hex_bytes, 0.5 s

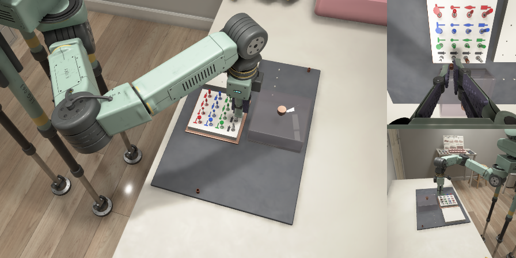R 72 754 554, 0 100 0, 31 0 95, 7. Base. Camera 1628, -5 83 55, 100 6 0

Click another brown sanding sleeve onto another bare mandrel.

809827861800800800FFF800800800
